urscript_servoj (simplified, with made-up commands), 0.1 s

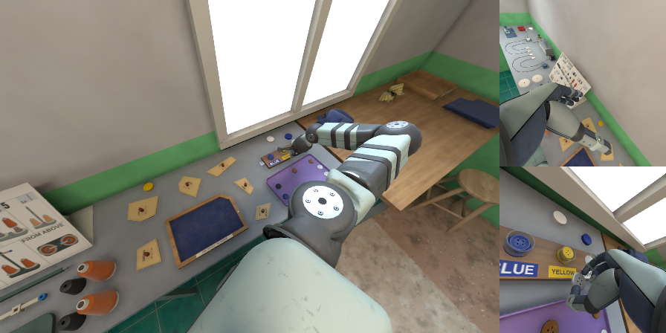R joints 78 107 71 104 37 33 -41, 286 -615 58, -1 1 -100, 48 -88 -1, 14, tips 14 20 91, 14 56 92, 5 37 57, -8 35 51. L joints 166 29 70 90 79 -29 53, 468 123 625, 48 -68 -56, -56 -73 40, 81, tips 13 10 103, 18 -89 104, 3 -89 105, -11 -90 102. Torso joints 783. Base. Head -50 54. Camera 99 -58 706, 38 -45 -81, -77 -64 0
right: servoj([1.3699, 1.8608, 1.2329, 1.8150, 0.6449, 0.5827, -0.7112])
right: rq_move(212)
right: set_thumb([0.014, 0.020, 0.091])
right: set_index([0.014, 0.056, 0.092])
right: set_middle([0.005, 0.037, 0.057])
right: set_ring([-0.008, 0.035, 0.051])
left: servoj([2.8923, 0.5071, 1.2179, 1.5730, 1.3862, -0.5017, 0.9290])
left: rq_move(0)
left: set_thumb([0.013, 0.010, 0.103])
left: set_index([0.018, -0.089, 0.104])
left: set_middle([0.003, -0.089, 0.105])
left: set_ring([-0.011, -0.090, 0.102])
set_torso([0.783])
set_base([0.000, 0.000, 0.0000])
set_head([-0.8735, 0.9420])

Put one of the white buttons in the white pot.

right: servoj([1.3560, 1.8377, 1.2112, 1.6009, 0.4744, 0.3398, -0.9996])
right: rq_move(255)
right: set_thumb([0.014, 0.022, 0.090])
right: set_index([0.015, 0.051, 0.090])
right: set_middle([0.005, 0.037, 0.056])
right: set_ring([-0.008, 0.034, 0.051])
left: servoj([2.8935, 0.5092, 1.2183, 1.5748, 1.3869, -0.5015, 0.9289])
set_base([0.000, 0.000, -0.0003])
